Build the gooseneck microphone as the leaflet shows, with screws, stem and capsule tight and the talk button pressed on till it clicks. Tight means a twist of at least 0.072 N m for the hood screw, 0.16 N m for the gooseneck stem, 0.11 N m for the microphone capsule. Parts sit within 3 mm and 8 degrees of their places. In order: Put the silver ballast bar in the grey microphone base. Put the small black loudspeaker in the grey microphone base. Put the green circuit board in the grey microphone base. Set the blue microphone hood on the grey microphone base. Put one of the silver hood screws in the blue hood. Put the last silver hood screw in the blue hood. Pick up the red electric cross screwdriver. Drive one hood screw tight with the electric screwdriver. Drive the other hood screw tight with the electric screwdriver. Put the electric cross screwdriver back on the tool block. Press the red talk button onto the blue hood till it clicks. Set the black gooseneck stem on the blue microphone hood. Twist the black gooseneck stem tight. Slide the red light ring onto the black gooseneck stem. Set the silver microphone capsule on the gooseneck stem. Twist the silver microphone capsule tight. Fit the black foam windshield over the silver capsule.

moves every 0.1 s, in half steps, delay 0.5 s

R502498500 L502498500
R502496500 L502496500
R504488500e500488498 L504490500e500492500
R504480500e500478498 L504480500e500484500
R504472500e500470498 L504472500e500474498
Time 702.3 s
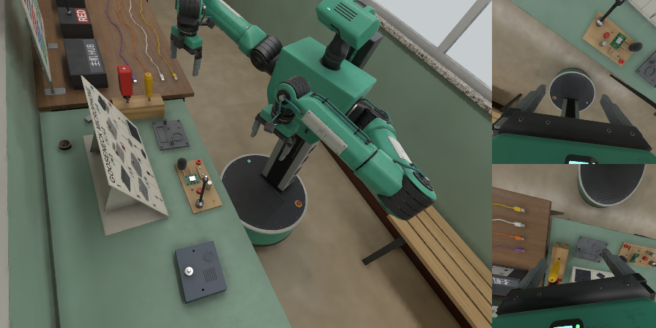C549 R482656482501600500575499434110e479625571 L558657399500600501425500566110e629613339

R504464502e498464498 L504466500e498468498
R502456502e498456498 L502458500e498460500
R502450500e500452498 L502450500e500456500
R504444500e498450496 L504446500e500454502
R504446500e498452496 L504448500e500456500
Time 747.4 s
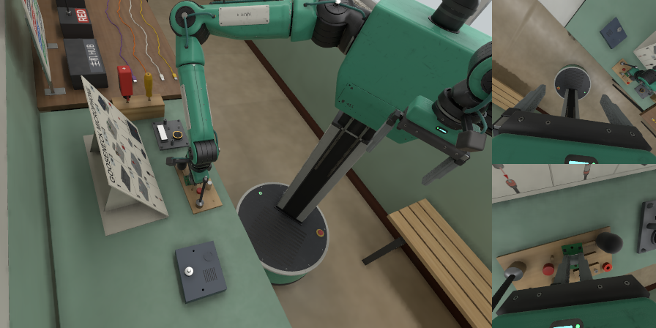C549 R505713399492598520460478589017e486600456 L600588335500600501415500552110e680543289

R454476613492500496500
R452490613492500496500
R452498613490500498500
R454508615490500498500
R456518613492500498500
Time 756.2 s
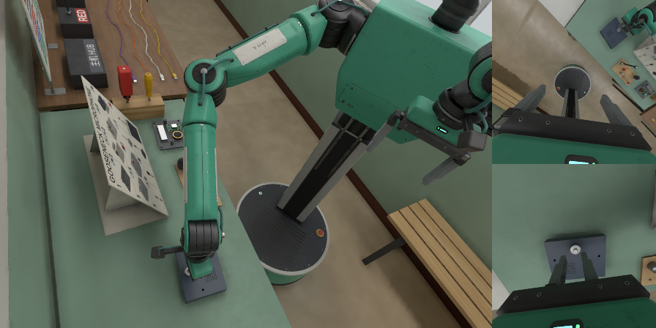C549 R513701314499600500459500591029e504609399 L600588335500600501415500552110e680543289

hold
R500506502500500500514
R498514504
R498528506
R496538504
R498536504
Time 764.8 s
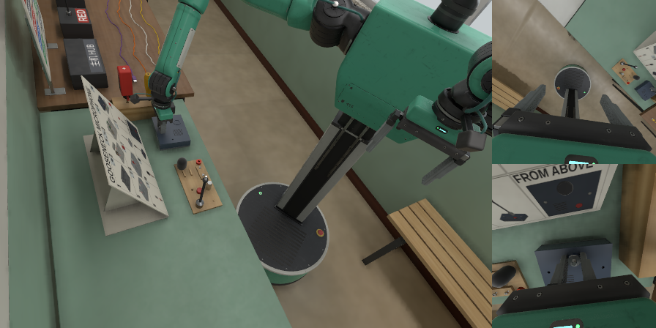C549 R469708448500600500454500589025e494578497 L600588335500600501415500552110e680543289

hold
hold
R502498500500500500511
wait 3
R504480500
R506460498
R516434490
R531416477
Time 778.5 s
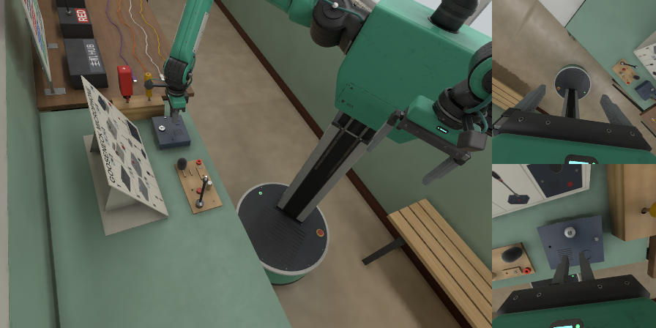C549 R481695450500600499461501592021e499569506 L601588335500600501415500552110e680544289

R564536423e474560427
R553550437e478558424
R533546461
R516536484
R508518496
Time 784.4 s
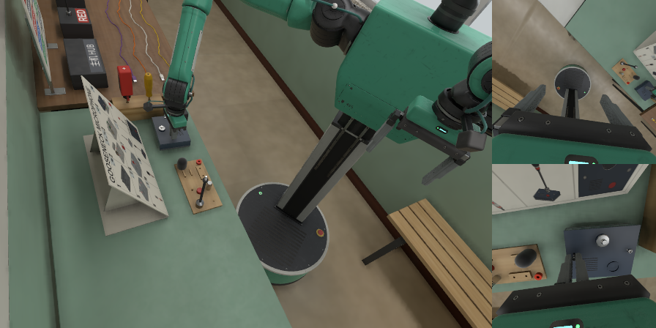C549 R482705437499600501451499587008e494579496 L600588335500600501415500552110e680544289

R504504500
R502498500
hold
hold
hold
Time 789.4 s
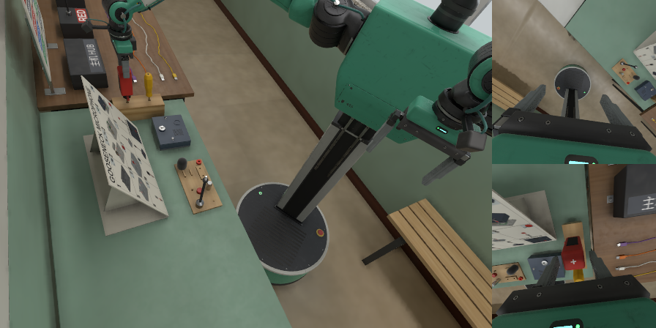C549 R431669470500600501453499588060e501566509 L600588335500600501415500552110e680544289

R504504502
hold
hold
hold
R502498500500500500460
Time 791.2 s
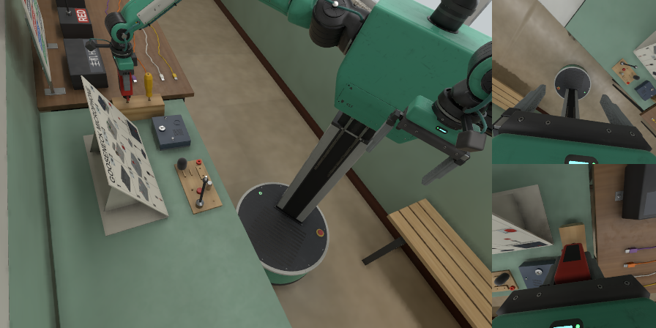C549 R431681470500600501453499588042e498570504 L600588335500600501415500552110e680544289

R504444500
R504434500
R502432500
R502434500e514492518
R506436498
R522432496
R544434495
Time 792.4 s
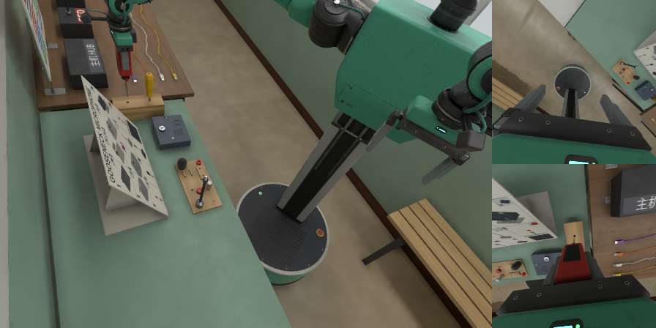C549 R433657469501600501453499588042e505563513 L600588335500600501415500552110e680544289

R574572490
R542568493500502500500
R518548496
R508522500
hold
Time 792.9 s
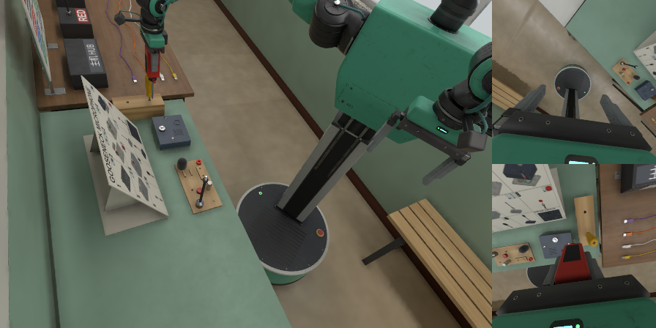C549 R463654465499600501454499589042e518553524 L601588335500600501415500552110e680544289

hold
hold
hold
hold
hold
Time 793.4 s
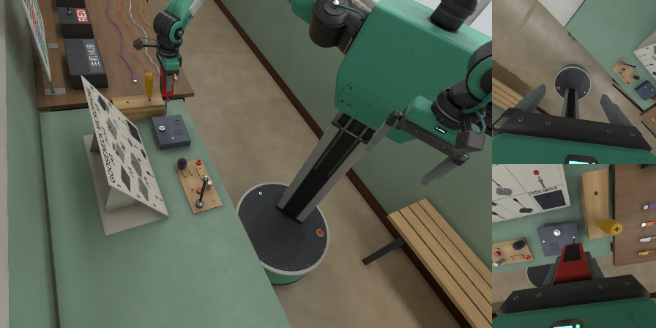C549 R470668464500600501456499590042e514554521 L600588335500600501415500552110e680544289

hold
R504498500
R504502500
R502506500
R502508500
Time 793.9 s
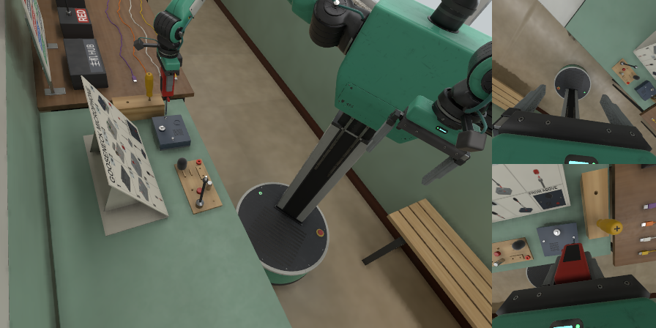C549 R470667464500600501456499590042e514554521 L600588335500600501415500552110e680544289

R502508502
R502506502
R504500500
hold
hold
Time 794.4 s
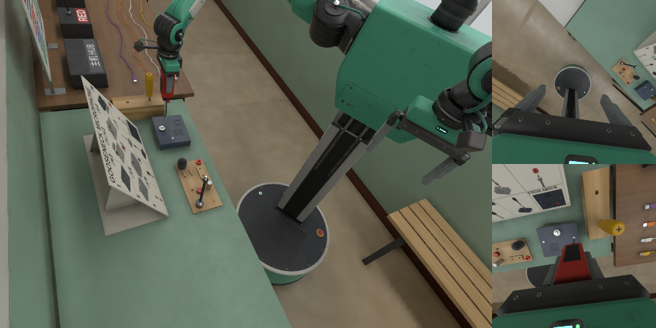C549 R470669464500600501456499590042e514555521 L600588335500600501415500552110e680544289

hold
R502498502
R504502502
R504504500
R504506500
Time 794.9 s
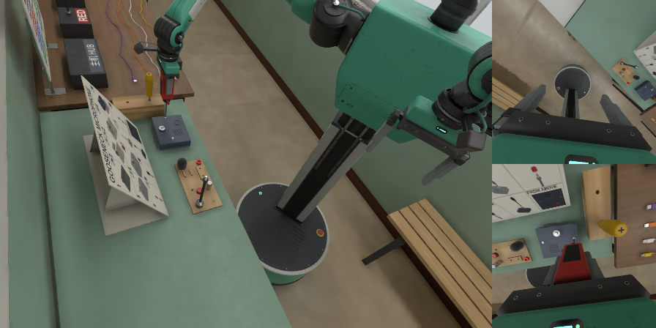C549 R470670464499600500456499590042e513555520 L600588335500600501415500552110e680544289

hold
R502504502
hold
hold
R504506502
hold
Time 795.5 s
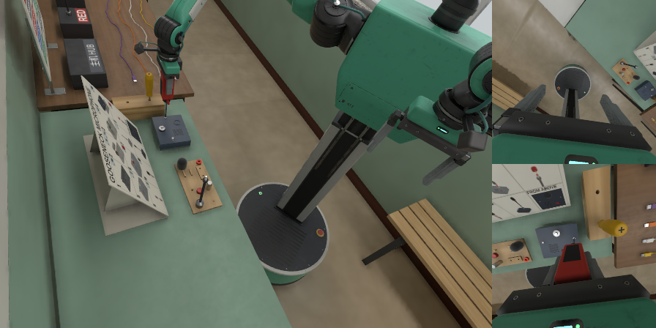C549 R470671464499600501456499590042e513555520 L601588335500600501415500552110e680544289

R504504502
hold
hold
hold
R504504500
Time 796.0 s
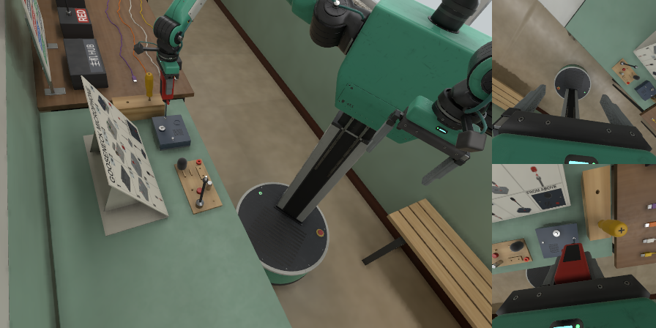C549 R470671464500600500456500590042e513555520 L600588335500600501415500552110e680544289

hold
hold
hold
R502506502
hold
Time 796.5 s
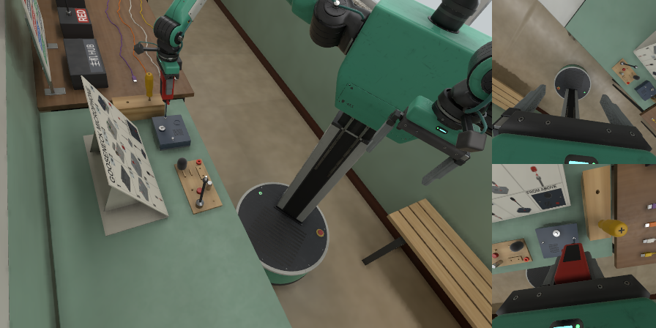C549 R470671464500600500456500590042e513555520 L600588335500600501415500552110e680544289

R504504502
hold
hold
hold
R504506500
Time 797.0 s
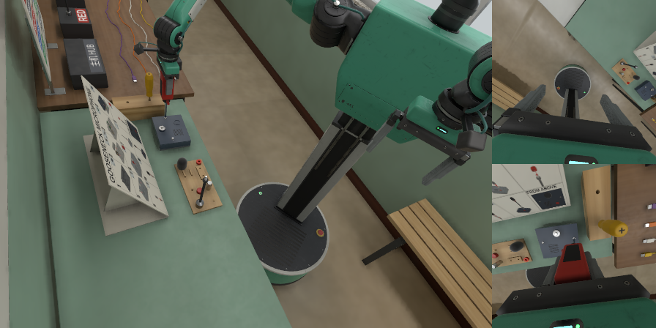C549 R470671464500600500456499590042e512556520 L600588335500600501415500552110e680544289

hold
R504504502
hold
hold
R504506500
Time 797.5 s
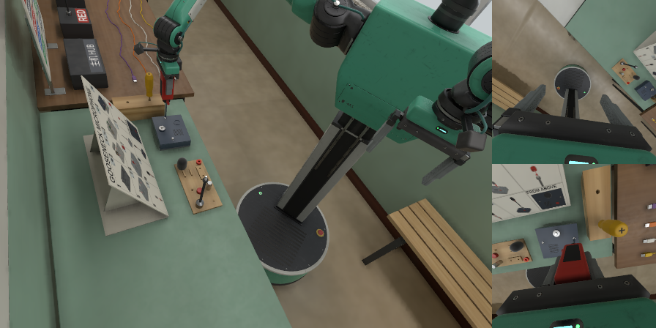C549 R470671464500600500456500590042e512555520 L600588335500600501415500552110e680544289

hold
R502504502
R502504502
hold
hold
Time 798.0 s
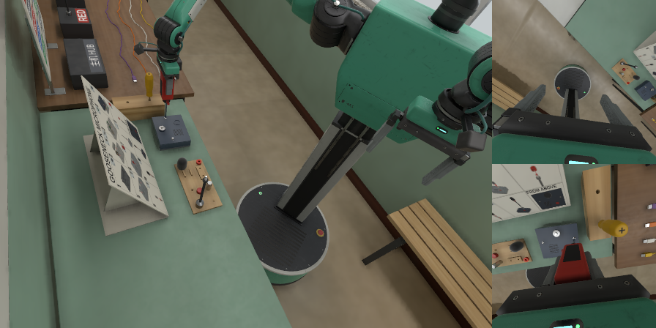C549 R470671464500600500456500590042e512555520 L600588335500600501415500552110e680544289

hold
R504504500
hold
R504506502
hold
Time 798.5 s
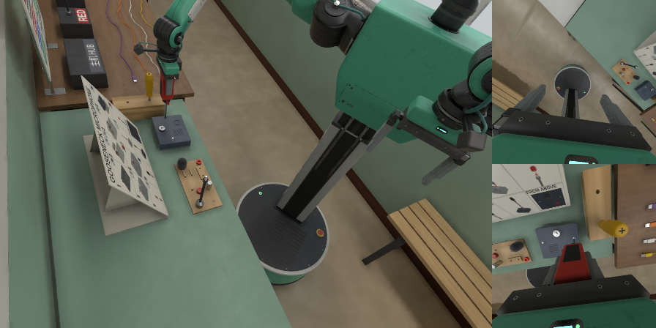C549 R470671464500600500456500590042e512556520 L600588335500600501415500552110e680544289

R504504502
hold
hold
hold
hold
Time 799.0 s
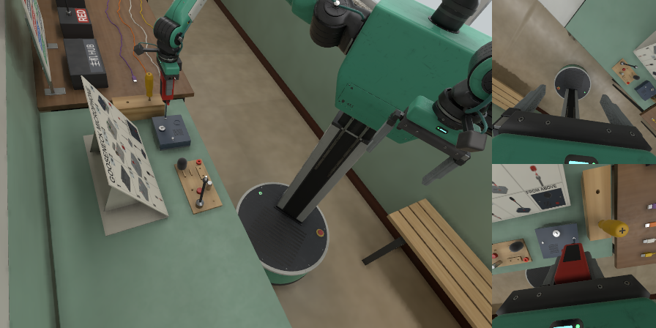C549 R470671464500600501456499590042e512556520 L600588335500600501415500552110e680544289

R504504500
hold
hold
R502506502
hold
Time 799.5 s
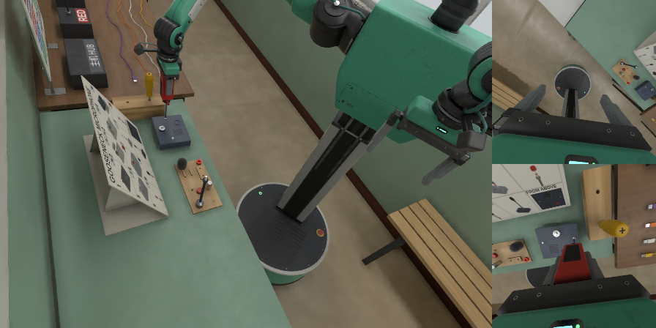C549 R470671464500600500456499590042e512556520 L600588335500600501415500552110e680544289

hold
hold
hold
R504504502
R504506502498504500460
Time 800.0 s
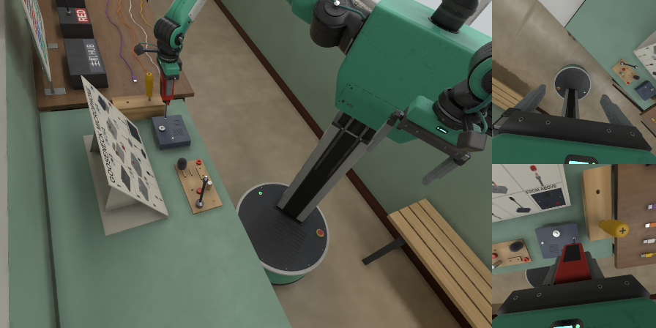C549 R470671464500600501455499590042e512556520 L600588335500600501415500552110e680544289

R504504502
hold
hold
hold
R504504500500504500500
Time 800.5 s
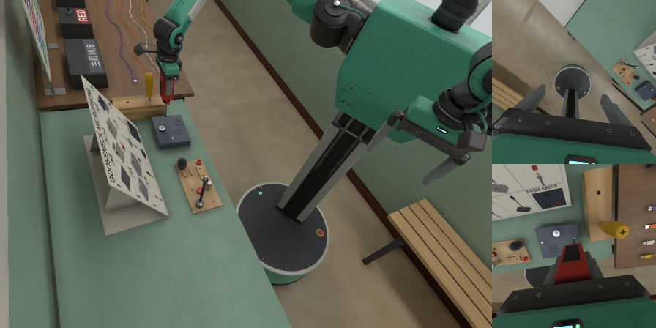C549 R470672464500600501454499589042e512556520 L600588335500600501415500552110e680544289

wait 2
R504502502500496500500
R504498502500488500500
R504492500500486500500
R504482500500488500500
R506464494
R512452482500500500500
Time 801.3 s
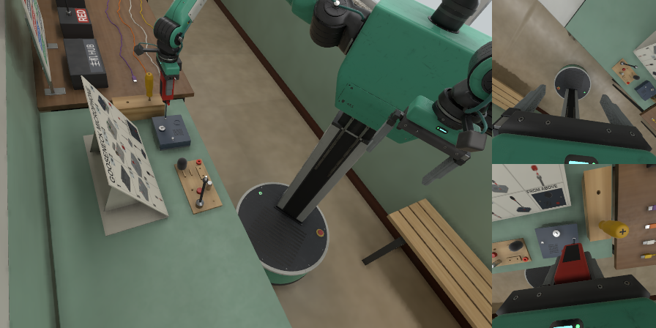C549 R470672464499600500454499589042e512556520 L600588335500600501415500552110e680544289

R529456447500506500500
R544470411500512500500
R548492395500512500500e459540465
R544508401500510500500e455546461
R531522433500508500500e461540461
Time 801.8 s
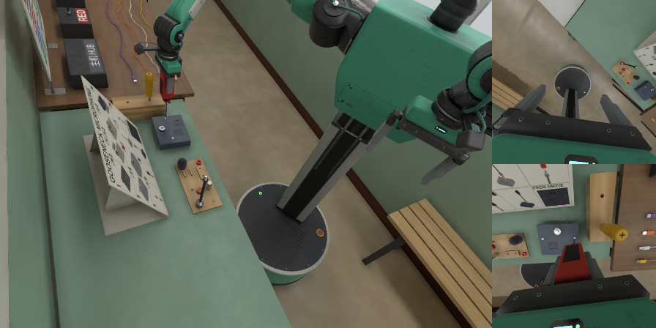C549 R470668463500600500446500584042e514554521 L600588335500600501415500552110e680544289

R519526466
R510514490498502500500
hold
R504496502
hold
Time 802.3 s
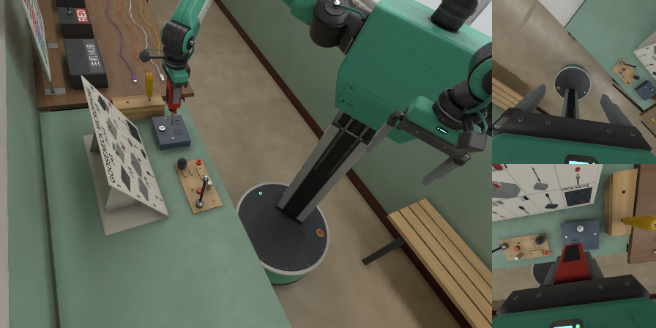C549 R480664442499600500453499589042e507560516 L600588335500600501415500552110e680544289

hold
hold
hold
hold
R502496500
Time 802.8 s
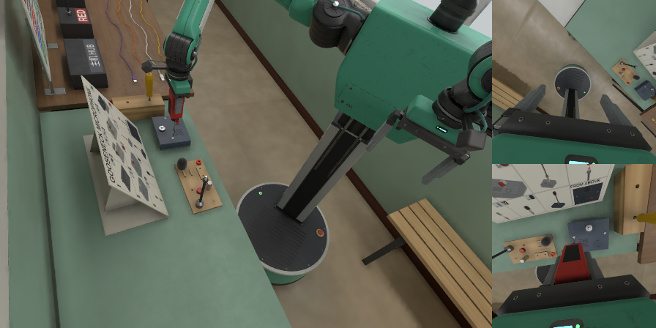C549 R482668437500600500456500590042e504563512 L600588335500600501415500552110e680544289

R502500500
R502504500
R502506500
R502506500
R502508500
hold
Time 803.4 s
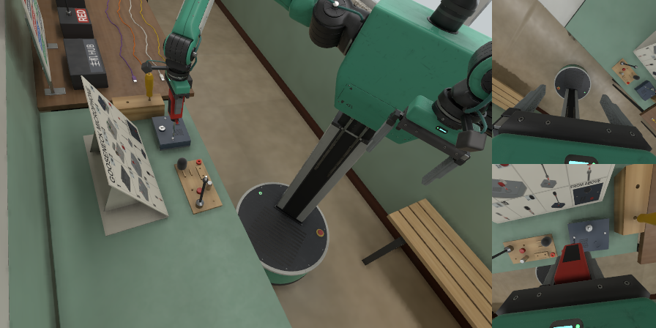C549 R482668437500600500455500590042e504563512 L600588335500600501415500552110e680544289

R504496500
hold
hold
hold
hold
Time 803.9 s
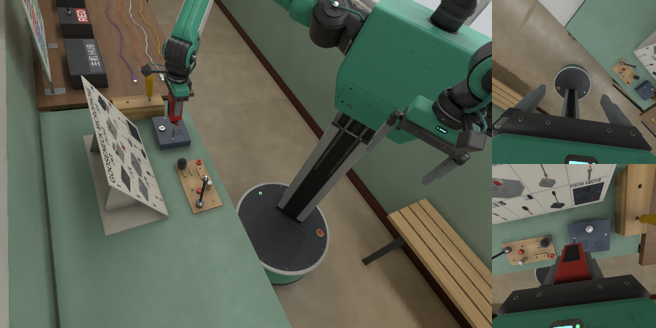C549 R481670437500600500455500590042e503564511 L600588335500600501415500552110e680544289

hold
hold
R504498500
R504502500
R504504500
hold
R502504500
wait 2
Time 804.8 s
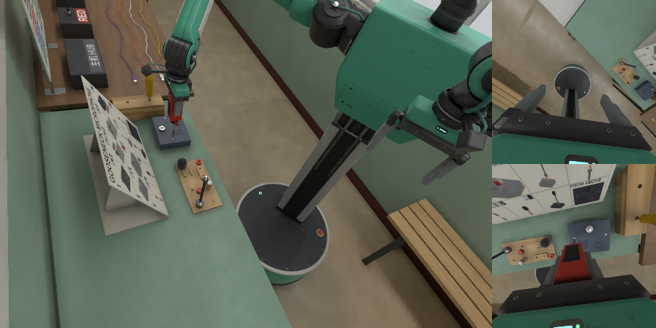C549 R481670437499600500455499590042e503564511 L600588335500600501415500552110e680544289

hold
R504506500
hold
R504504500
hold
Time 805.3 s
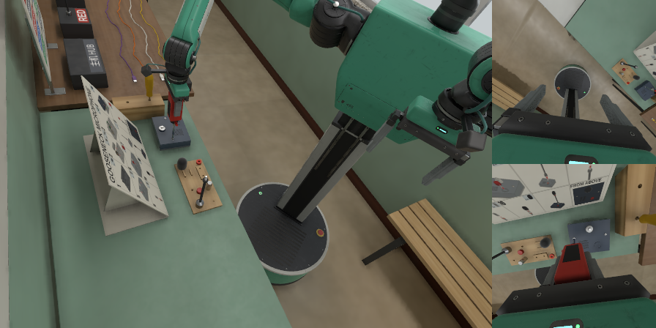C549 R481670437500600500455499590042e503564511 L600588335500600501415500552110e680544289

hold
R502504502
hold
hold
R504504500
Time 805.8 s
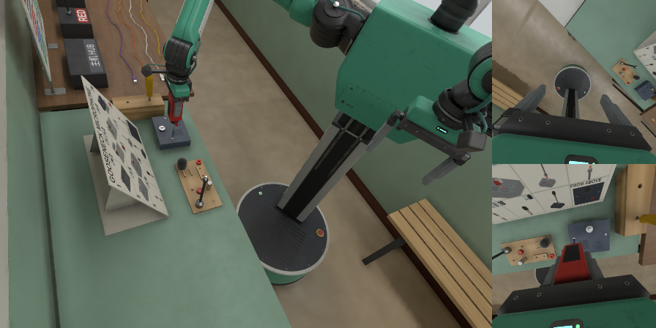C549 R481671437499600501455499590042e503564511 L600588335500600501415500552110e680544289

hold
R504506500
hold
hold
R502504500
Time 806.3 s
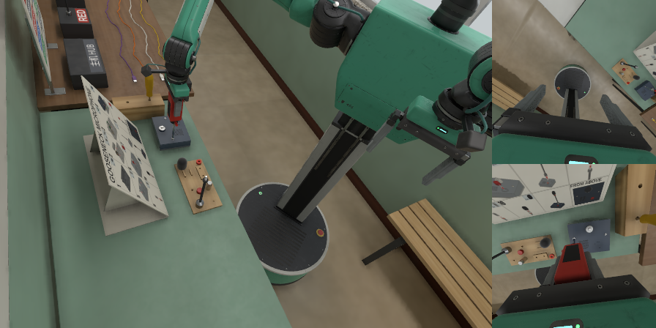C549 R481671437499600500455500590042e503564511 L600588335500600501415500552110e680544289

hold
hold
R504504500
hold
hold
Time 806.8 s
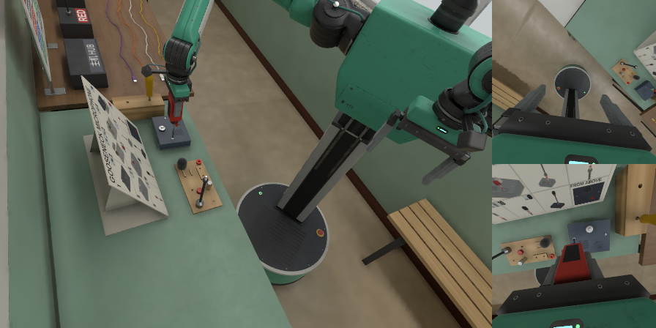C549 R481671437499600500455499590042e503564511 L600588335500600501415500552110e680544289

hold
R502506500
hold
hold
R504504502
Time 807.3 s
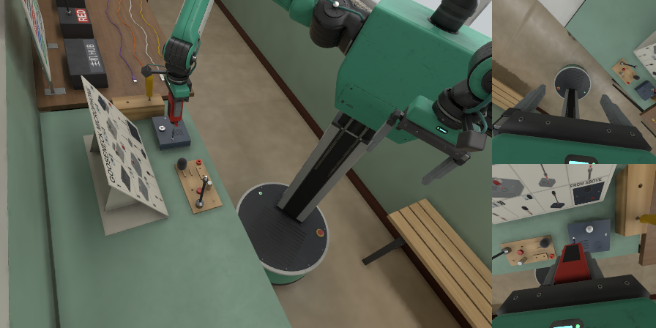C549 R481671437499600501455499590042e503564511 L600588335500600501415500552110e680544289

hold
hold
R502506500
hold
R504504500
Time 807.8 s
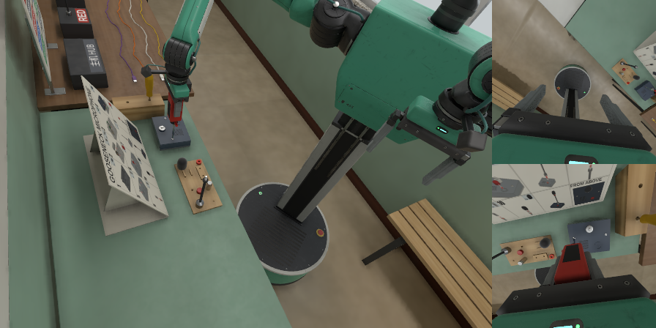C549 R481671437500600501455499589042e503564511 L600588335500600501415500552110e680544289

hold
hold
R502506500
hold
R504504500
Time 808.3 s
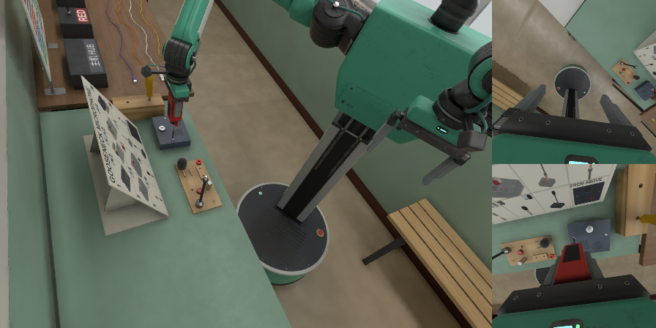C549 R481671437499600500455499590042e503564511 L600588335500600501415500552110e680544289

hold
hold
R502506502
hold
R504504500
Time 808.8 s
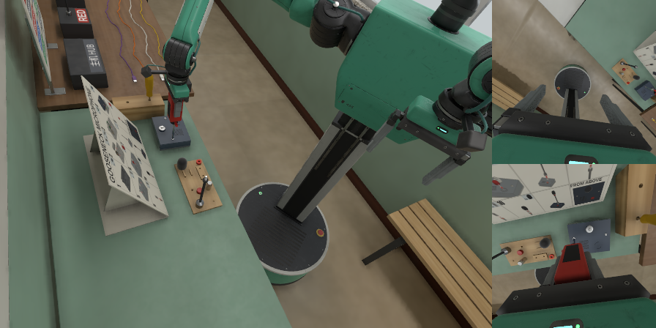C549 R481671437499600501455499590042e503564511 L600588335500600501415500552110e680544289

hold
hold
hold
hold
hold
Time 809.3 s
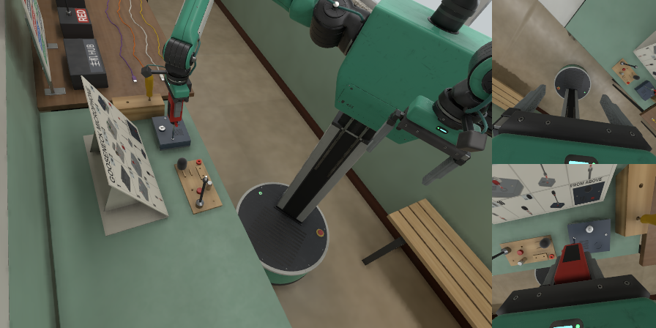C549 R481671437499600500455499589042e503564511 L600588335500600501415500552110e680544289

R502504500
hold
hold
hold
R504506502
hold
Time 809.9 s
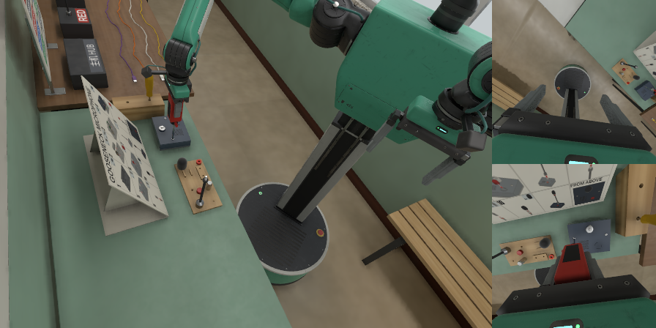C549 R481672437499600500455499589042e503564511 L600588335500600501415500552110e680544289

hold
hold
hold
R502504500
hold
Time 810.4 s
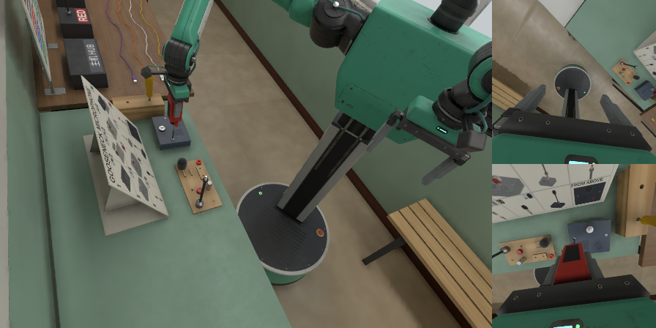C549 R481672437500600501454499589042e503564510 L600588335500600501415500552110e680544289

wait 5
R504502502498496500500
R504500502498490500500
R502492500500486498500
R502484500500488498500
R502470502500492500500
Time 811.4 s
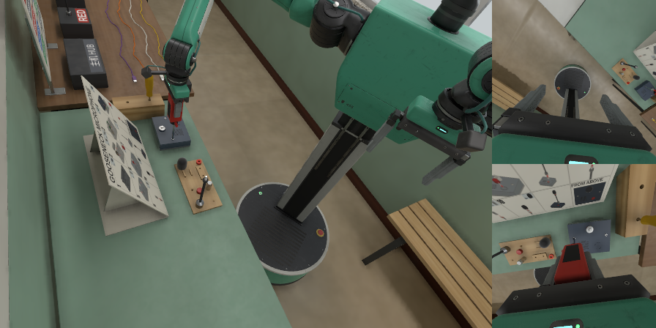C549 R481672437499600501454499589042e503564510 L600588335500600501415500552110e680544289

R498456506500498502500
R476438521500502500500
R447428539500504500500
R423442552498504500500
R411464562500504500500
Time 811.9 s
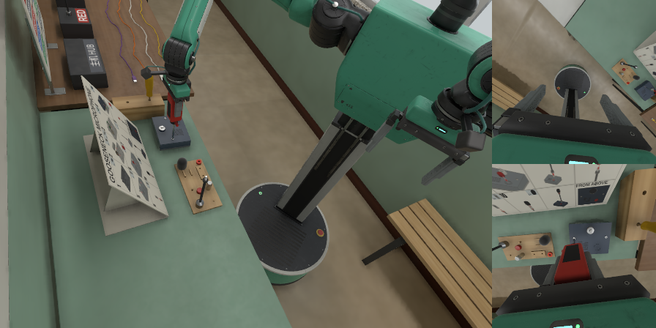C549 R481671437500600500447500585042e503564511 L600588335500600501415500552110e680544289

R405482566500504500500e504508506
R405490566500504500500
R405498564500504502500
R407504564500504502500
R413514562500504500500
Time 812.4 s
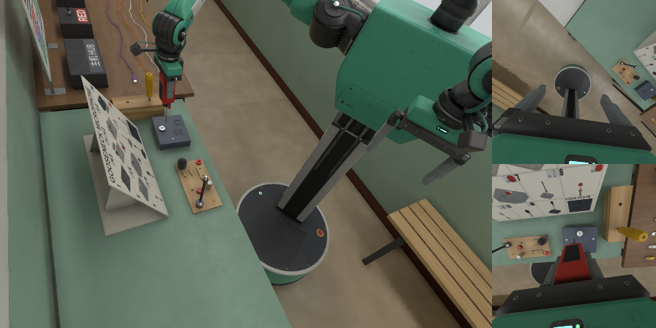C549 R468656446500600500448500585042e510557517 L600588335500600501415500552110e680544289

R421524554500504500500
R447530537
R476528519502502502500
R494514508
hold
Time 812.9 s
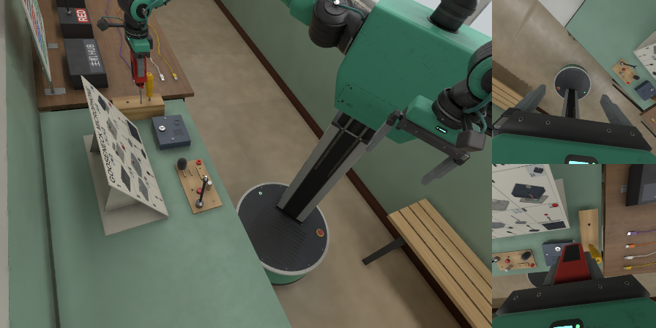C549 R444656462501600499451501587042e508560516 L600588335500600501415500552110e680544289

hold
hold
hold
R502498500
R504500498
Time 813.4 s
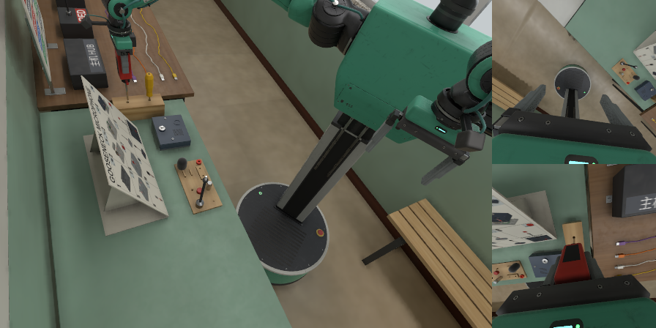C549 R431663471501600500453500588042e503564511 L600588335500600501415500552110e681544289

R506502498
R504502500
R504504500
R504506500
R504508500
